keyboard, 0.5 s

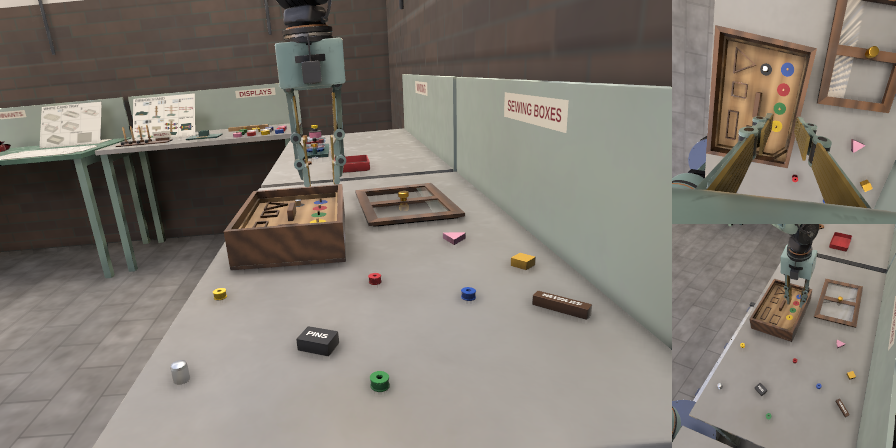R -46 186 900, 0 100 0, 100 0 5, 44. Base. Camera 328, -3 31 95, 100 9 0

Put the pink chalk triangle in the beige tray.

> d117 f13 s29 q7
